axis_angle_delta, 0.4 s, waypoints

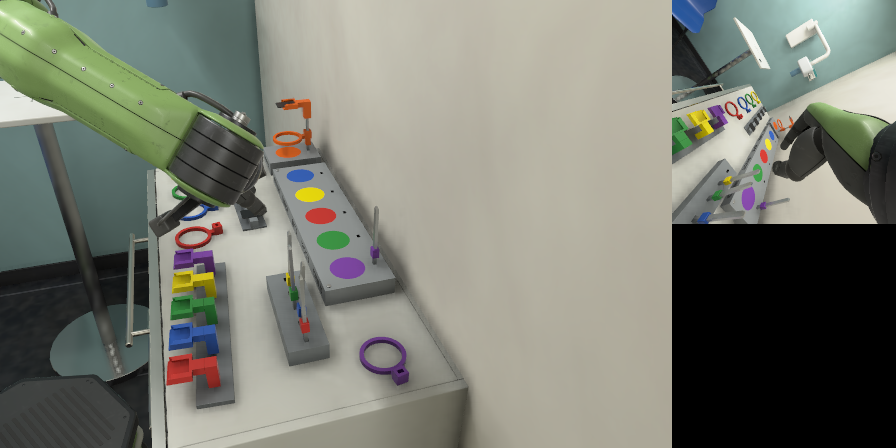R 259 -660 237, 54 7 -84, 36 88 30, 11, tips 15 28 124, 15 65 126, 7 44 74, -10 40 66. Base. Camera -151 -1150 602, 64 55 -54, 65 -76 0

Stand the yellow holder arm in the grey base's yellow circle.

position: 4.3 2.5 -14.6; rotation: -0.82 -0.50 -0.26 24.4; gripper: 1.2; thumb: 0.0 0.0 0.0; index: 0.0 -0.1 0.0; middle: 0.0 0.0 -0.1; ring: 0.0 0.0 0.0
